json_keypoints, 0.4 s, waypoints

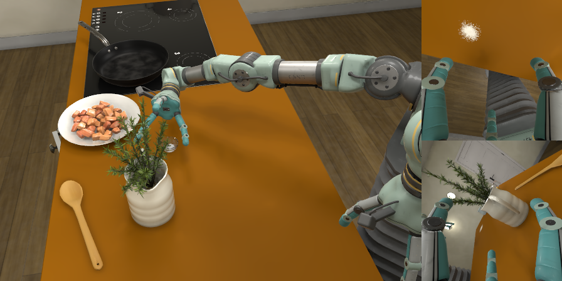R 320 -716 141, 87 49 -3, -3 -1 -100, 142, tips 0 -82 147, 71 41 146, -71 41 147. L 447 -72 299, 0 0 -100, 0 -100 0, 142, tips 0 82 147, 71 -41 147, -71 -41 147. Camera 924 -91 892, -59 -44 -68, -58 82 -2
{"right": {"points": [215.3, -774.3, 144.7, 322.7, -714.9, 221.5, 317.3, -716.8, 59.5], "thumb": [0.0, -82.3, 146.5], "index": [70.6, 41.0, 146.3], "middle": [-71.0, 40.8, 146.6]}, "left": {"points": [447.5, -71.8, 418.7, 447.4, -152.7, 298.6, 447.1, 9.4, 298.7], "thumb": [0.0, 82.0, 146.6], "index": [71.1, -41.1, 146.5], "middle": [-71.1, -41.0, 146.5]}}

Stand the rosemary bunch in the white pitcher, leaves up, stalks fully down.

{"done": true}
